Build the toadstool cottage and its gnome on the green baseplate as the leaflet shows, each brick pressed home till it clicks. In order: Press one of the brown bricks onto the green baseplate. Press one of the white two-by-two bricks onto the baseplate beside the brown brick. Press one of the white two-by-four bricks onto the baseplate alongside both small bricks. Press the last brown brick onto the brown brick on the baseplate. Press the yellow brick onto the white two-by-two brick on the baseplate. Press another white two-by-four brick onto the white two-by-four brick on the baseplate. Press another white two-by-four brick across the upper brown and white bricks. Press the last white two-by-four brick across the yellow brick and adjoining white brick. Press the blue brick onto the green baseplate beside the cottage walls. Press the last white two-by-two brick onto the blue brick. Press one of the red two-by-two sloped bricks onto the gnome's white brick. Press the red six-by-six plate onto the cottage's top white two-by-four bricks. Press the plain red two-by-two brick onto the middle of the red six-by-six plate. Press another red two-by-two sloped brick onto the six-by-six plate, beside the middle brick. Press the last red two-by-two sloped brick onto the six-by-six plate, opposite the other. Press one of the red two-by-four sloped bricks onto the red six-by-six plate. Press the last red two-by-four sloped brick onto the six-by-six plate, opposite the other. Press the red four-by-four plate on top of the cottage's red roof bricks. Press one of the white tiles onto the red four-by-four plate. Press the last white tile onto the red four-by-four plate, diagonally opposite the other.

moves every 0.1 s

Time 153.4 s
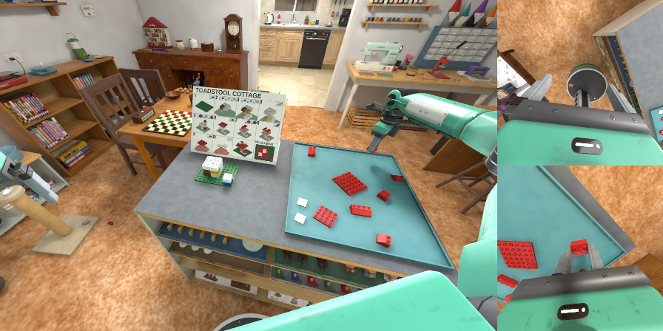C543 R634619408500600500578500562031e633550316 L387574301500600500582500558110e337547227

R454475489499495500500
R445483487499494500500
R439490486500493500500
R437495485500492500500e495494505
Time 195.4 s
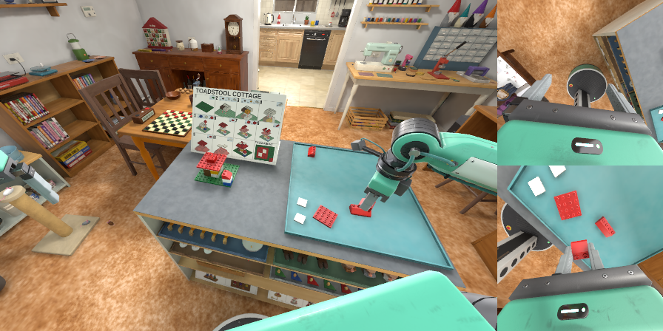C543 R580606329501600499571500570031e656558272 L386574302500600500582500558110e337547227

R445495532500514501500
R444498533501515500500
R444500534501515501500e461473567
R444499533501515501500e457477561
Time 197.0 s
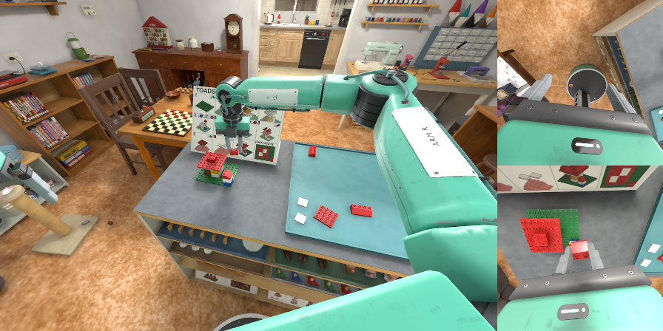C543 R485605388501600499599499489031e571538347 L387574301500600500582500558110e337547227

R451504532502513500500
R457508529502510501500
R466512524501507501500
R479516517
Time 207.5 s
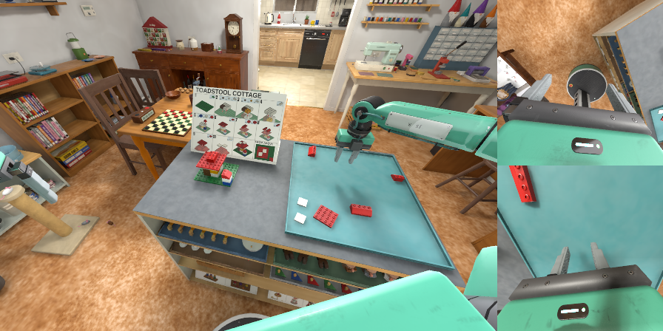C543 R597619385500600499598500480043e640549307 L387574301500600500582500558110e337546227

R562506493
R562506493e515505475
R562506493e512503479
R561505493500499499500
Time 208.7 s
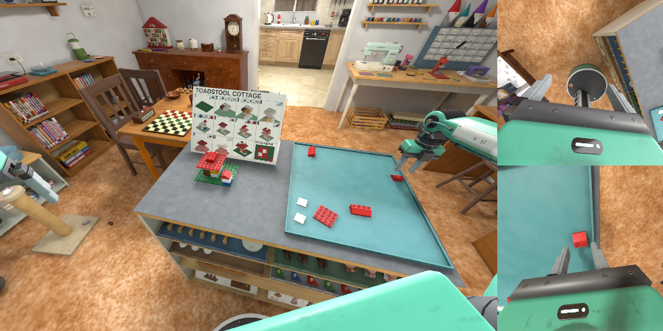C543 R654626379500600499598500482043e651555288 L386574301500600500582500558110e337547227

hold
hold
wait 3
R498499499
R497499499
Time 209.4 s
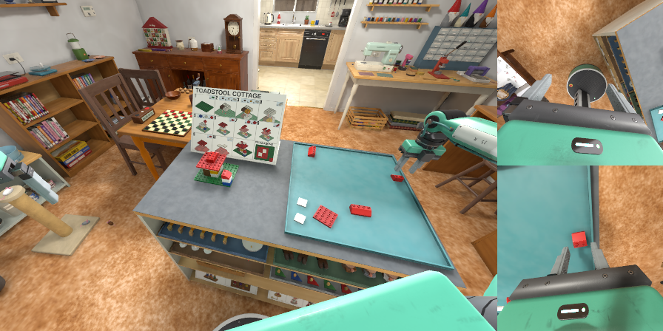C543 R653626379500600499598500481043e651555287 L386574301500600500582500558110e337547227

hold
hold
hold
R499504501
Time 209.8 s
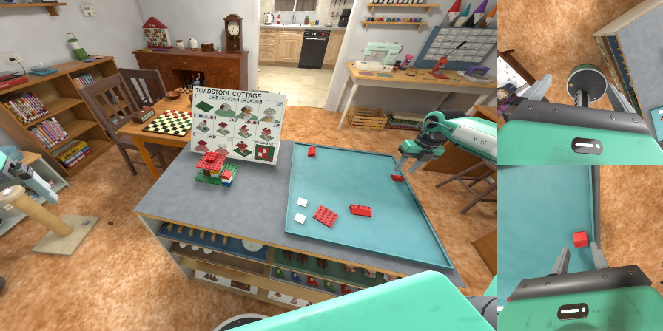C543 R653626379500600499598500481043e651555287 L386574301500600500582500558110e337547227

R499510502
R499516501
R499519500
R500515499
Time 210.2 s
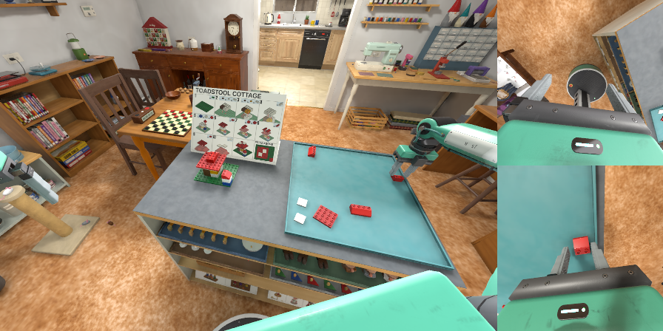C543 R653633380500600499598499482043e650556290 L386574301500600500582500558110e337547227

R500509499
hold
hold
hold
R499499499500499500460
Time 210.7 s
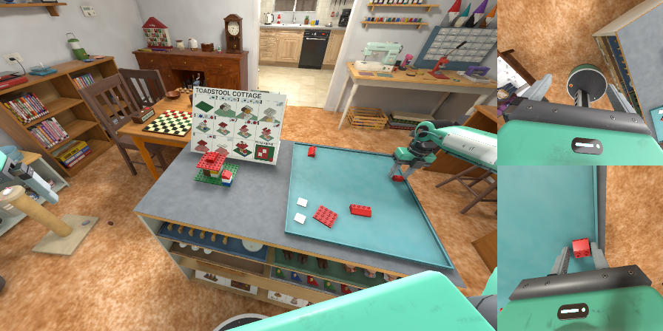C543 R653635380500600499598499482043e650556290 L386574301500600500582500558110e337547227

R499499499500499500460
R500499499500500500465
hold
R500495499
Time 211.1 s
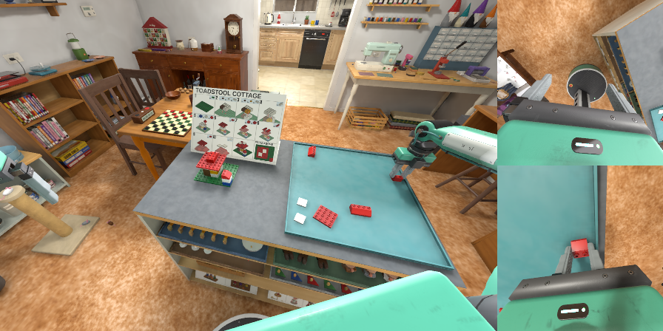C543 R653635380500600499598500482031e650556290 L386574301500600500582500558110e337547227

R499487499
R498474499
R497460498
R492454498500498500500
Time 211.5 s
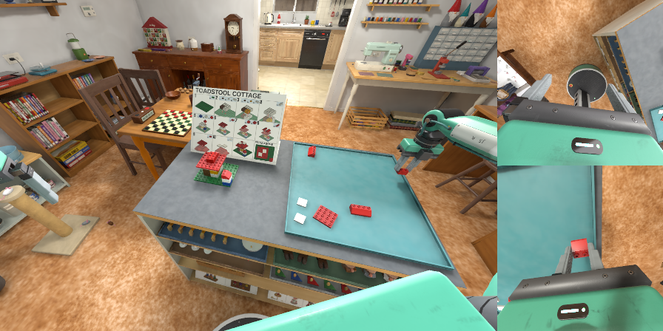C543 R652623380500600499598500482031e651555288 L386574301500600500582500558110e337547227

R483454498500495500500
R471460499500489500500e498492502
R461467499499482500500e497491506
R451475499499476500500e495492511
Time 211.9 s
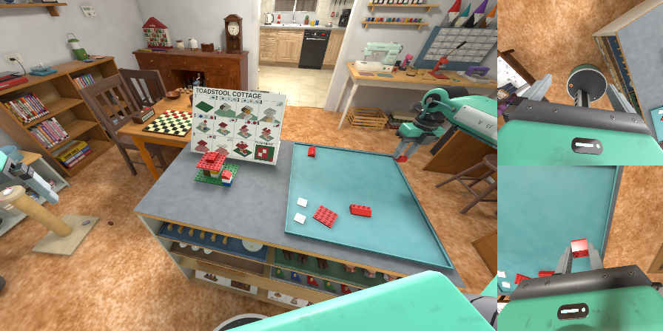C543 R638607380500600499600500503031e651553288 L386574301500600500582500558110e337547227

R441484499500472500500e494493513
R437491499500470500500
R434495500500468500500
R433499500500468500500
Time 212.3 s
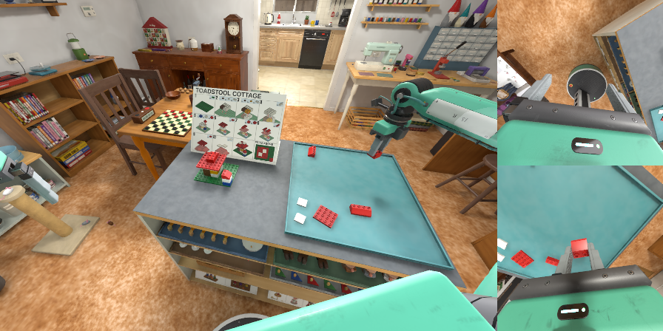C543 R612604380501600499589499546031e648550294 L386574301500600500582500558110e337547227

R432500499500468501500
R433500499499468501500e481489530
R434499500500469501500e477487533
R434498500500469500500e475488533
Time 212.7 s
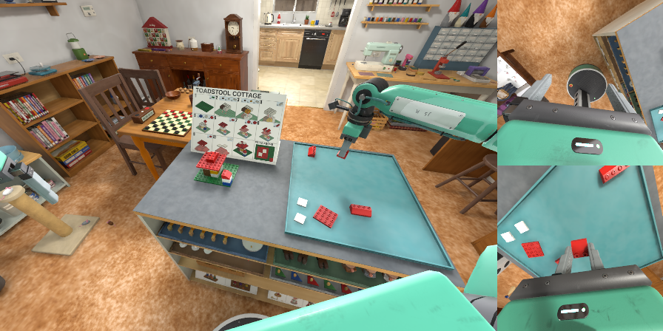C543 R583604381501600499557500582031e640546306 L387574301500600500582500558110e337547227

R434499499500469500500e472490534
R435499499500469501500
R434499499500469501500
R434499499500469501500
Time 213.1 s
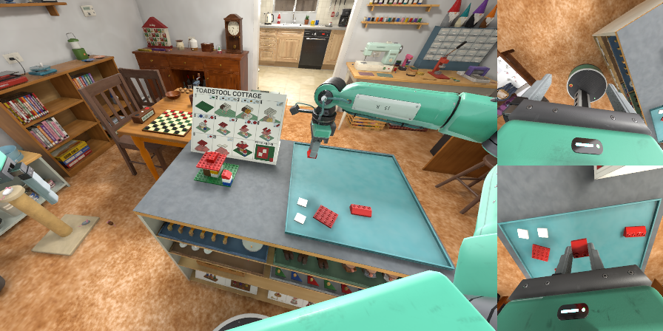C543 R554604381501600499514501599031e628542321 L387574301500600500582500558110e337547227

R434499499500468500500e458493534
R435500500500468500500e454493533
R435499500500469501500e451495531
R434499499500469501500
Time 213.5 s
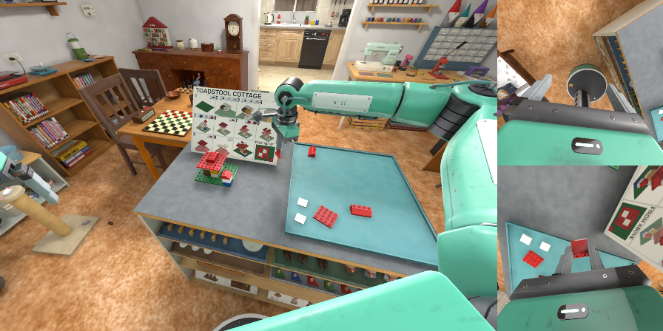C543 R526604382501600499467501594031e609539335 L387574301500600500582500558110e337547227

R435499499500469500500
R435499499500469500500
R435499499500469501500
R435500499500468501500e440502516
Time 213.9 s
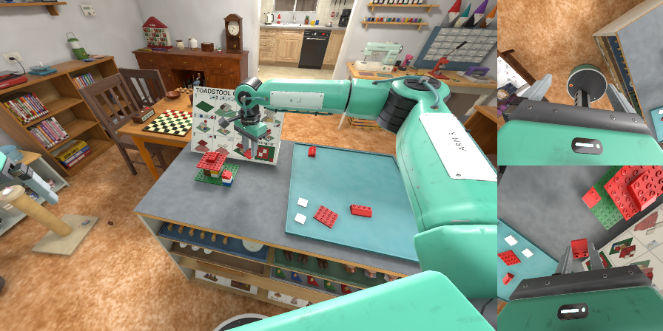C543 R498604382502600499428502570031e585540345 L387574301500600500582500558110e337547226

R436500500500469501500
R436501500500470501500
R439504499501473501500
R448508500501480500500
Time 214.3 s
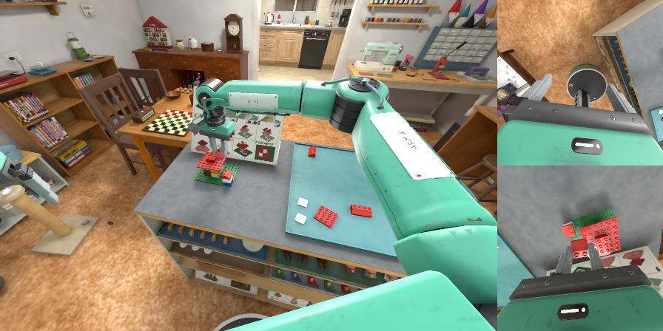C543 R471606382501600499406502534031e560542349 L387574301500600500582500558110e338547226

R459512500501487500500
R474516500501493501500
R488520500500497501500
R497520500
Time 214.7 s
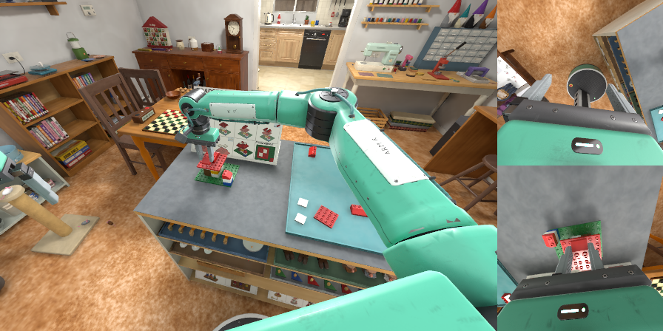C543 R461614382501600499403502524031e546547349 L387574301500600500582500558110e338547227

R501515500
R502509499
hold
hold
hold
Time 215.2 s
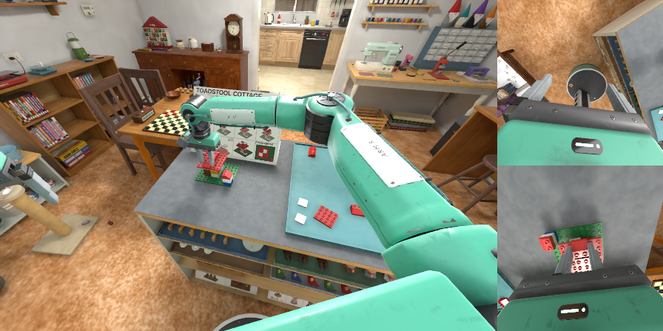C543 R461617382501600499403502525031e546550349 L387574301500600500582500558110e338547227

R501499500
hold
R501499499
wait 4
R502499499
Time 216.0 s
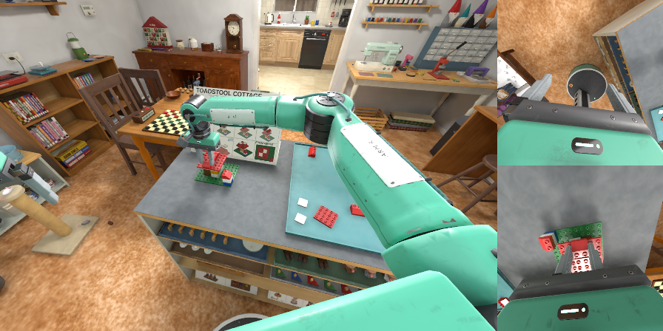C543 R460617383501600499403502525031e546550349 L387574301500600500582500558110e338547227

R503499499
hold
hold
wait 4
R501499502501500500500
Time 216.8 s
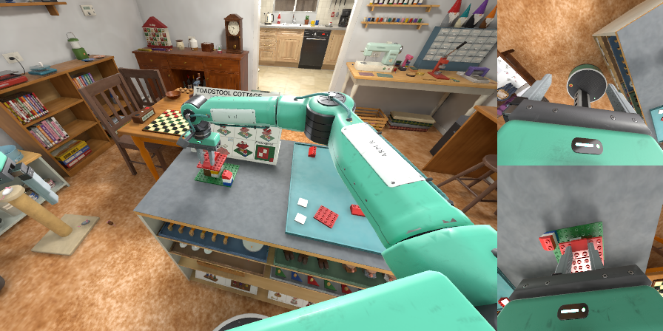C543 R461617383501600499403502525031e546550349 L387574301500600500582500558110e338547227

R501500504502501500500
R501500503
R502499501501500500500
R502500500
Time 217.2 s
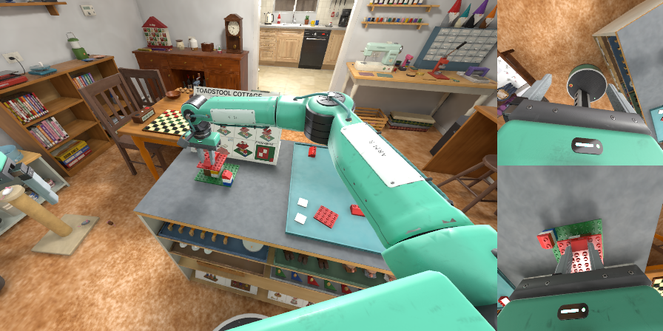C543 R461617384502600501403501525031e546550349 L387574301500600500582500558110e338547227

R501501500
hold
R501500499
R500500499
R500500500
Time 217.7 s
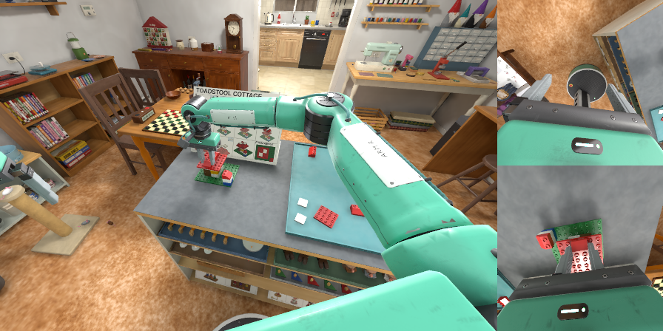C543 R461618384502600501403501525031e545550349 L387574301500600500582500558110e338547227

R502500500
R504500499
R504500498
R503501498
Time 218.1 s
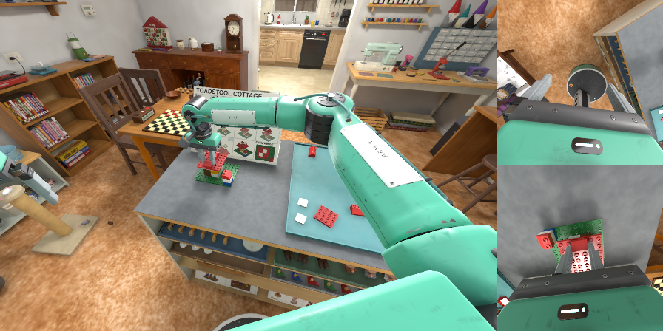C543 R461618384502600501403501525031e546550349 L387574301500600500582500558110e338547227

R501502499
R500505499
R500508499
R500510499
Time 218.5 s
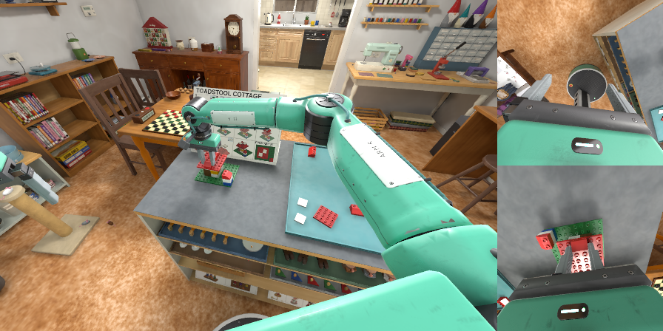C543 R461619385502600501403501525031e545551349 L387574301500600500582500558110e337547227

R500509499
hold
R500509499501500500500
hold
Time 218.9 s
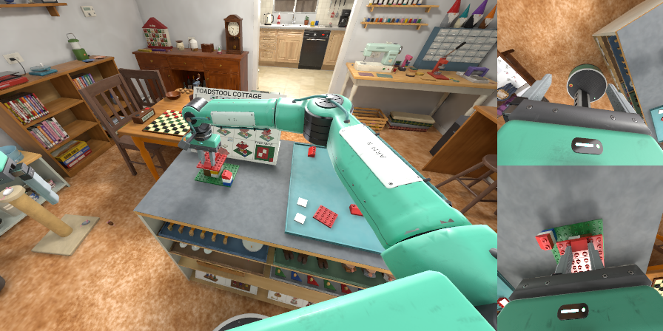C543 R461619385502600501403501525031e545551349 L387574301500600500582500558110e337547227

hold
R501504499
R501500499
R501499499
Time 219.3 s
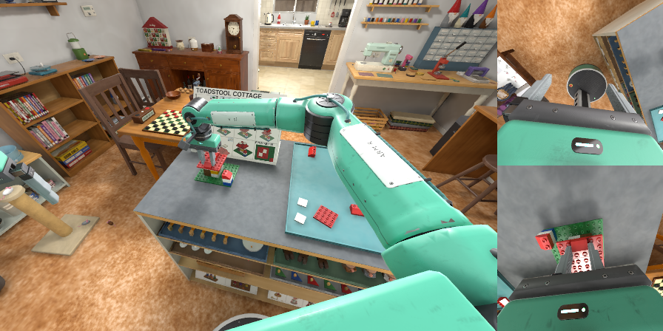C543 R461619384502600502403501525031e546551349 L387575301500600500582500558110e337547227

R502499499500500500512
hold
hold
R501499499
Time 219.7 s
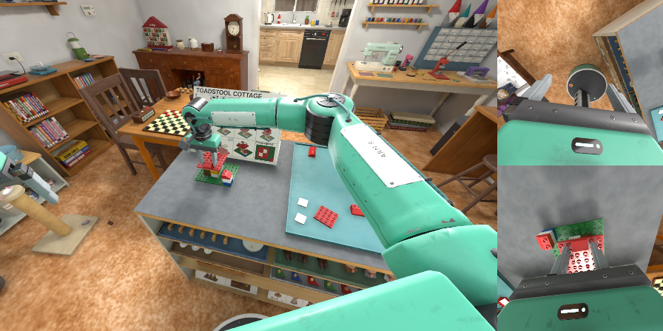C543 R461619384502600502403501525043e546551349 L387574301500600500582500558110e338547227

R501498499
R501492499
R502484499
R506478497
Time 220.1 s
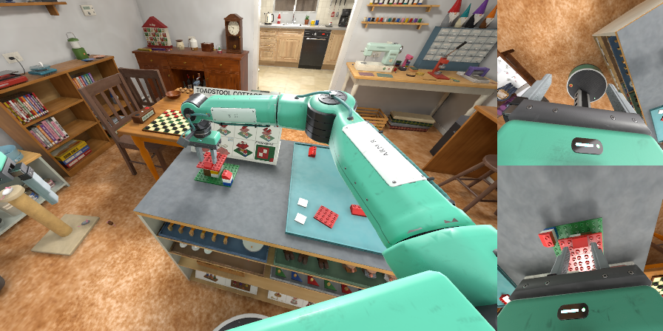C543 R462615384502600502403501525043e547549349 L387574301500600500582500558110e338547226

R513477495
R529483490e528487501
R544489486e543489501
R556497483e554494499
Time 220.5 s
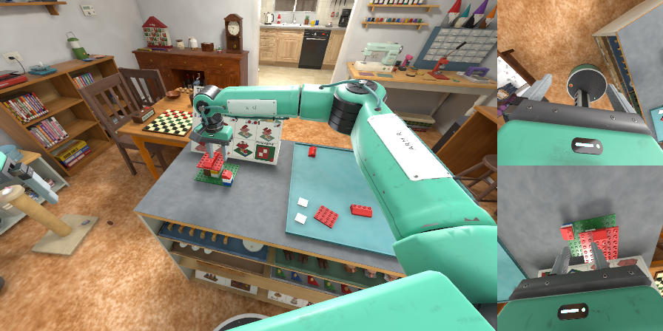C543 R475609380502600502403501525043e559543349 L387574301500600500582500558110e338547227

R561501481499499500535e561498495
R562506480e560503492
R563508479e560503488
R563510479499500500500e559504484
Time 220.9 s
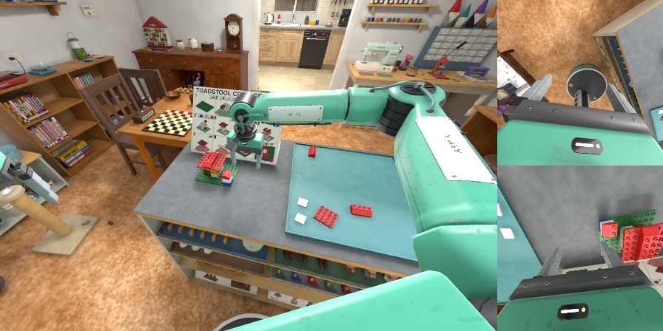C543 R501611371501600501403501524078e586543345 L387574301500600500582500558110e337547226

R563510480499499500500e557504480
R563509480
R563509480
R563510480
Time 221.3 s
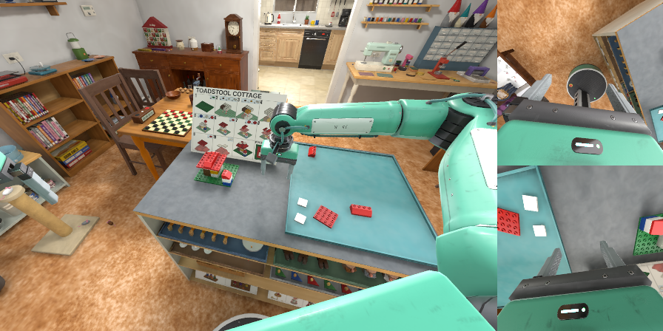C543 R527615363501600501403501523078e611545334 L387574301500600500582500558110e337547227

R562510480
R562509480499499500500
R562509480e547508455
R562509480
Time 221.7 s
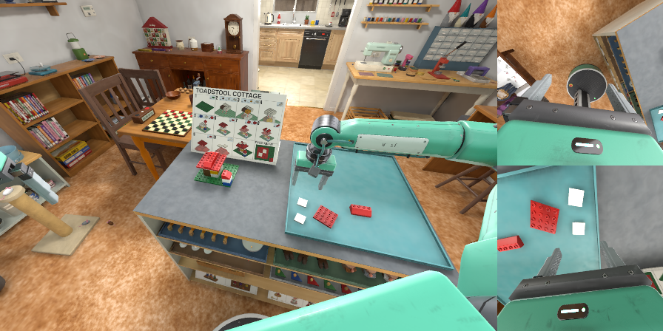C543 R553620354500600500403500522078e633550316 L387574301500600500582500558110e337547227

R561509480
R561510480500499499500
R561509480
R555507482
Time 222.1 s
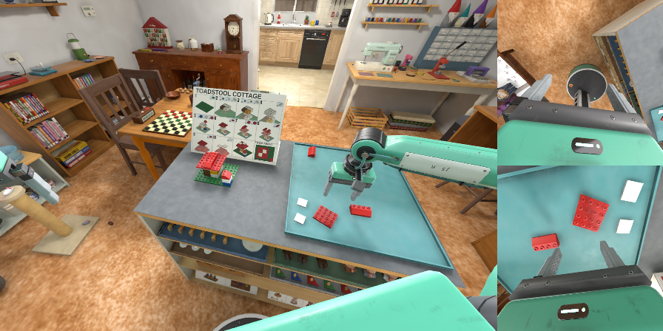C543 R579624346500600500402500522078e650555291 L386574301500600500582500558110e337547227

R548506484499500500500
R539505487
R531504490
R520503493500499499500
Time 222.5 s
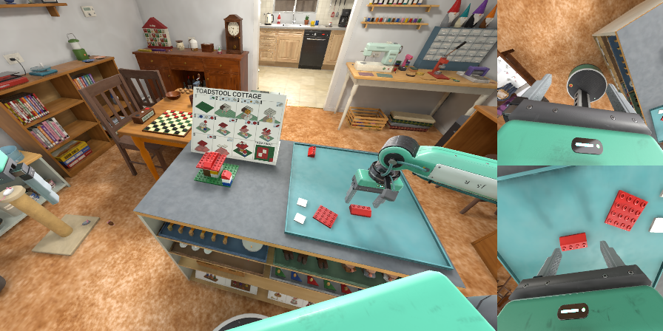C543 R595626341500600499402500521078e656558274 L386575302500600500582500558110e337547227

R512502495
R505500497
R502499499
hold
hold
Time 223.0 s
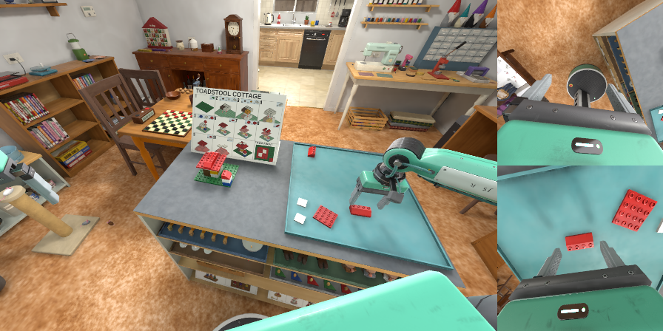C543 R597626340501600499402501520078e656559270 L386575302500600500582500558110e337547227

hold
hold
R499499499
R498499499
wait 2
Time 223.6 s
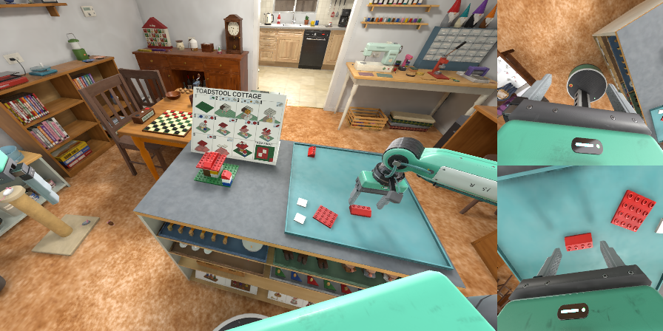C543 R596626340501600499402501520078e656559271 L386575301500600500582500558110e337547227

hold
R501505500
R502512501
R502518500
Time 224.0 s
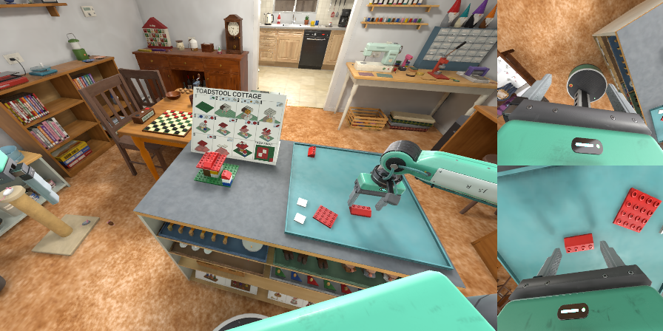C543 R597630340501600499402501520078e656559271 L386575301500600500582500558110e337547227

R501520500
R500516499499501500500
R500509499
R500504499
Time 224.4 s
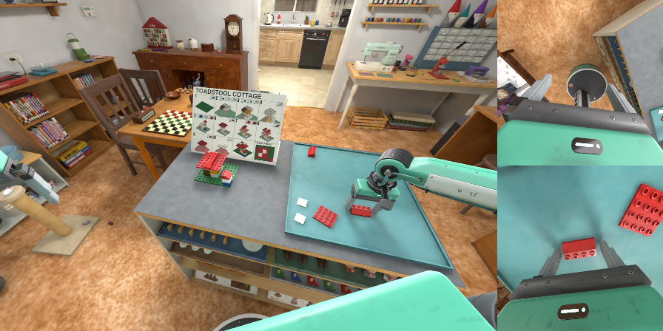C543 R597636340501600498402501521078e656559273 L386575301500600500582500558110e337547227

hold
hold
hold
R500499499501500500460
R500499499501500500460
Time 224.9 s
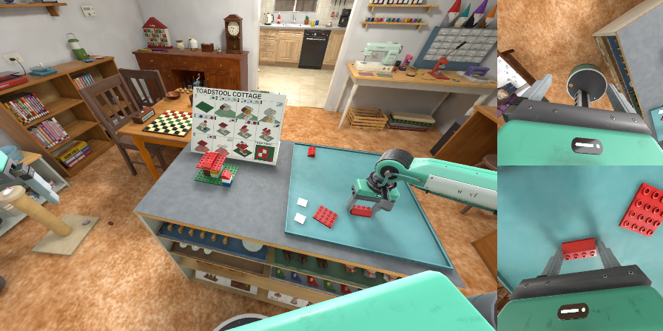C543 R597636340501600499402501521063e656559273 L386575301500600500582500558110e337547227

R500499499500500500460
R500499499500500500490
R500496499500500500490
R500489499500500500490
R499477499
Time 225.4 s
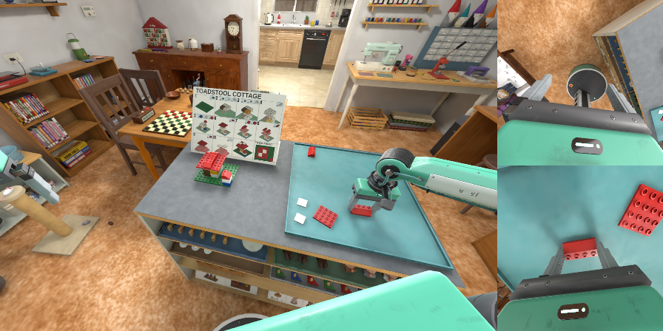C543 R597634340501600499402501521063e656559272 L386575301500600500582500558110e337547227

R498464500
R494457501500501500500
R487456503500503500500
R478461507500506500500
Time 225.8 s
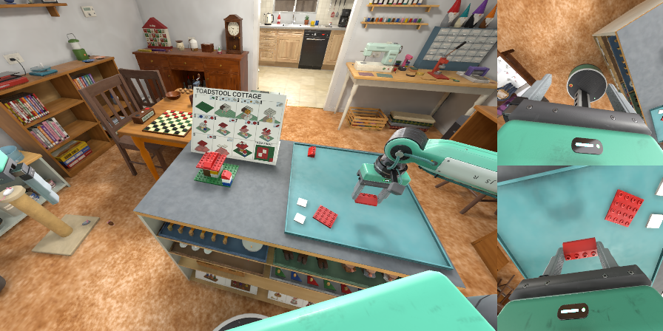C543 R594618341501600499403501523063e656558273 L386574302500600500582500558110e337547227

R469468511500510500500
R459475514499515500500e485487545 Le501500501
R451482517500518500500e479482552
R446487519500519500500
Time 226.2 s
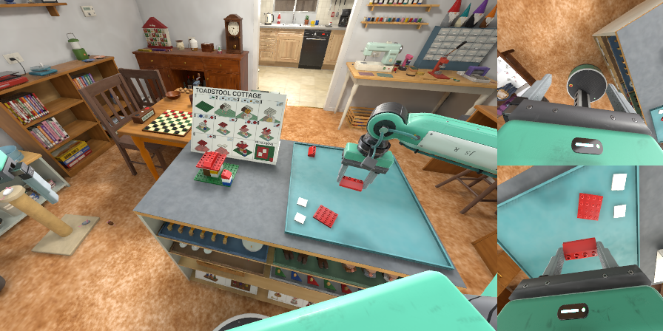C543 R578606348501600499410501543063e650552291 L386574302500600500582500558110e337546227

R442494519500519501500
R441498521500519501500
R440499521501520501500e458486553
R440499521501520501500e455487549
